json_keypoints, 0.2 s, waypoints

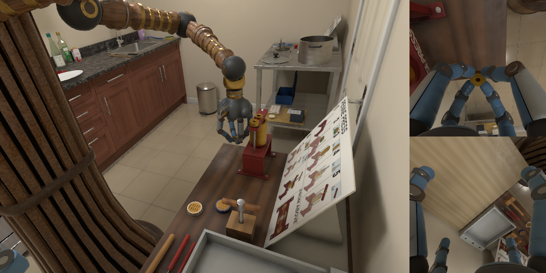R 550 -435 368, 0 0 -100, 0 100 0, 195, tips 0 -110 179, 109 0 179, 0 109 179, -109 0 179. L 530 410 63, 0 0 -100, -79 -62 0, 23, tips 0 22 177, 22 1 177, 2 -21 176, -21 -1 177. Camera 809 -354 590, -41 74 -53, 90 43 -10
{"right": {"points": [550.4, -434.4, 488.0, 550.1, -542.4, 368.2, 550.1, -327.0, 367.7], "thumb": [0.0, -109.6, 178.9], "index": [109.4, 0.0, 179.0], "middle": [0.0, 109.4, 179.0], "ring": [-109.4, 0.0, 179.0]}, "left": {"points": [529.8, 410.2, 182.6, 512.9, 397.1, 62.6, 546.8, 423.7, 62.6], "thumb": [0.0, 22.0, 177.1], "index": [21.5, 1.2, 177.1], "middle": [1.8, -20.6, 176.2], "ring": [-21.1, -1.0, 176.6]}}

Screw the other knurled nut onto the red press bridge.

{"right": {"points": [550.0, -434.5, 488.2, 549.9, -542.3, 368.3, 549.9, -326.9, 368.0]}, "left": {"points": [531.1, 410.5, 203.7, 519.7, 402.1, 83.7, 541.8, 419.3, 83.6], "thumb": [0.0, 5.0, 168.1], "index": [-4.5, -1.8, 161.1], "middle": [-1.5, 1.7, 163.1], "ring": [2.9, 1.4, 162.5]}}
